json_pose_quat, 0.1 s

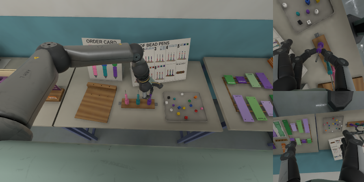R 392 -502 536, 0 0 -100, 0 100 0, 126, tips 0 -75 145, 23 74 147, 0 74 147, -23 74 147. L 485 -68 131, -5 -28 -96, -88 47 -10, 8, tips 0 15 144, 23 -78 145, 0 -11 146, -23 -78 145. Base. Head 2 59. Camera 123 0 763, 52 2 -86, 4 -100 0
{"right": {"position": [0.392, -0.502, 0.536], "rotation": [0.001, 0.000, -1.000, -0.001], "gripper": 0.126, "thumb": [0.000, -0.075, 0.145], "index": [0.023, 0.074, 0.147], "middle": [0.000, 0.074, 0.147], "ring": [-0.023, 0.074, 0.147]}, "left": {"position": [0.485, -0.068, 0.131], "rotation": [0.095, 0.501, -0.853, 0.111], "gripper": 0.008, "thumb": [0.000, 0.015, 0.144], "index": [0.023, -0.078, 0.145], "middle": [0.000, -0.011, 0.146], "ring": [-0.023, -0.078, 0.145]}, "base": [0.000, 0.000, 0.000], "head": [0.035, 1.023]}

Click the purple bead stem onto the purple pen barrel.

{"right": {"rotation": [0.000, 0.000, -1.000, -0.001]}, "left": {"position": [0.484, -0.068, 0.128], "gripper": 0.000, "thumb": [0.000, 0.005, 0.140], "index": [0.023, -0.077, 0.145], "middle": [0.000, 0.006, 0.139]}}
